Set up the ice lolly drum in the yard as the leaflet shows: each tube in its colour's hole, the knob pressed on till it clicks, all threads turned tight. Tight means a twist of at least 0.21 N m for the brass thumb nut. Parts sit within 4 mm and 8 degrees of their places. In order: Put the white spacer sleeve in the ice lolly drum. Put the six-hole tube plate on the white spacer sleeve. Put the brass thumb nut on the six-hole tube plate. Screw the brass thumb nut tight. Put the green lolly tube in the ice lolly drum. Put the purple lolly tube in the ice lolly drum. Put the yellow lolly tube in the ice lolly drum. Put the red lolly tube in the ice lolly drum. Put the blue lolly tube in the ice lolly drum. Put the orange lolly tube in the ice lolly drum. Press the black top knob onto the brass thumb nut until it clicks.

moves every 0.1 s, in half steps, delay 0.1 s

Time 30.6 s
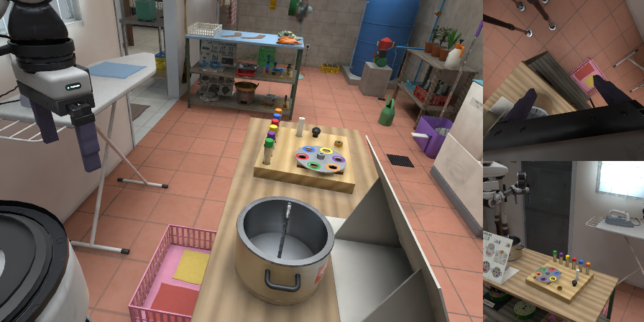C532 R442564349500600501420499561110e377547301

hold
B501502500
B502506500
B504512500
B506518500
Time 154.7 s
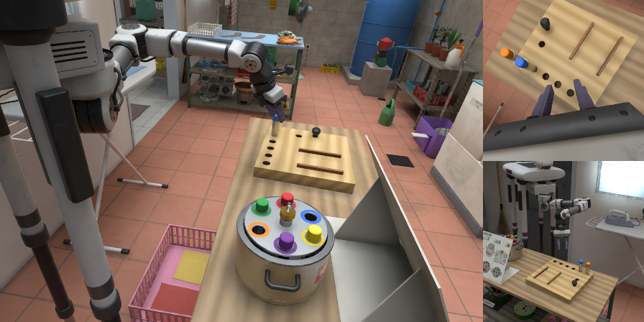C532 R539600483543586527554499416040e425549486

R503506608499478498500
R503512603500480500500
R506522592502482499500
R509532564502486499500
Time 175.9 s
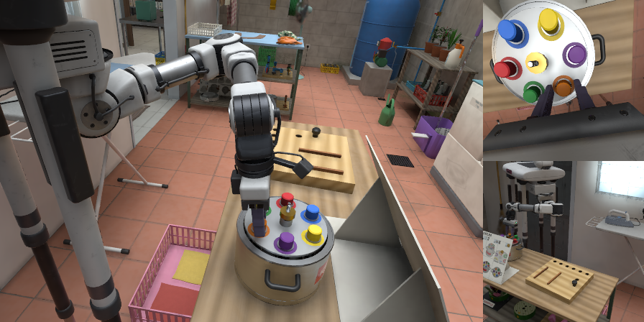C532 R516607361516599496488498401040e495546453

R500454506499498498500
R511450530501492496500
R524462560500488494500
R533482584500486494500
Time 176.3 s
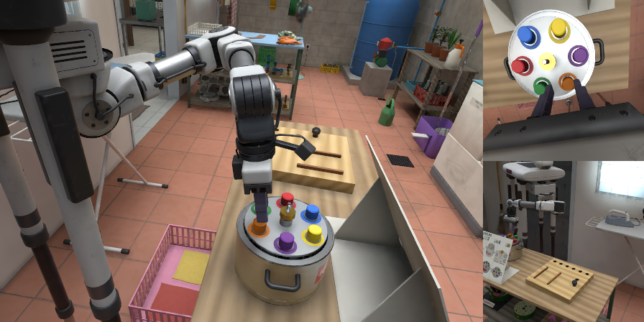C532 R518599365519598497492498400040e492542455

R537502597502486493503
R541512603502486493500e436520559
R541512605504486493500e438522552
R541512605505486494500
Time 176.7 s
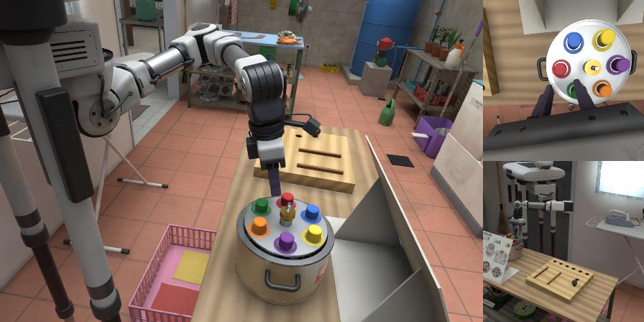C532 R526599384524597499501499400040e479543467

R541512603503486495500
R541512603502486493500
R541512603502486493500
R541512605504486493500
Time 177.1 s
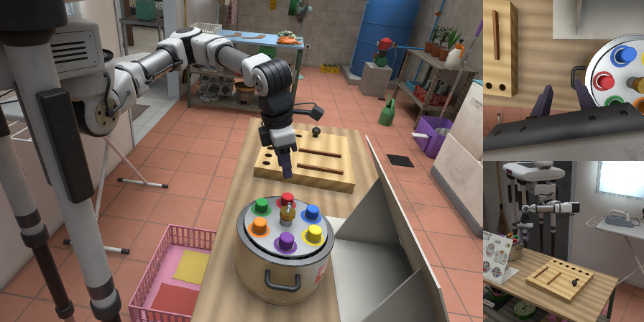C532 R535602406528596504511500401043e467547476

R541512605504486493503
R541512603504486493500
R539514603502486493500
R541512603502486493500
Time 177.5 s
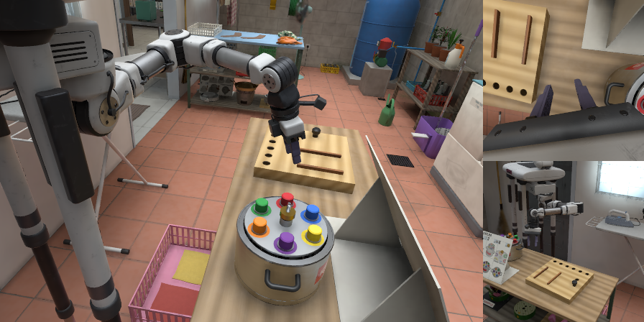C532 R544604427531595509521502402044e458550480

R541512605502486493500
R541512605504486493500
R539512603503486491500
R539512603502484493500
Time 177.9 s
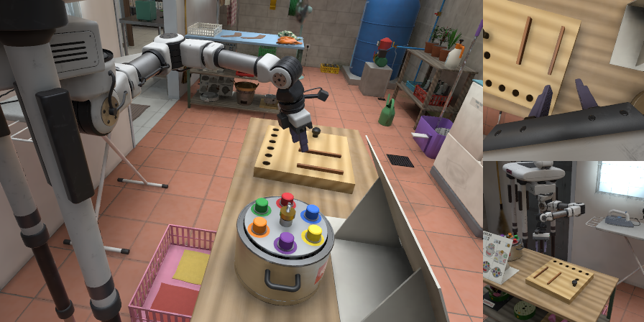C532 R553607448535593513531502405046e453553483

R541510603502484493503
R543510602504486493500
R541512603504486493500
R539512603504486493500
